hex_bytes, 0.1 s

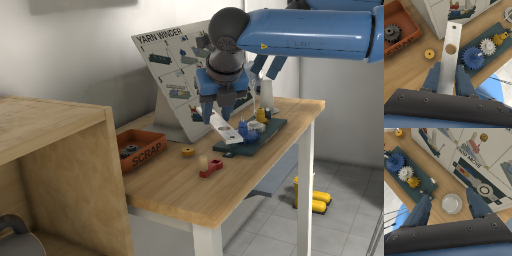R 188 235 1098, -52 83 -21, -38 -1 93, 74. L 31 253 786, -13 83 54, 97 0 23, 33. Base. Camera 357, -3 33 94, 100 8 0

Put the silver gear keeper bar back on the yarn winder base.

80080080080080080035B87F8828327877FB8BEFF4800800800
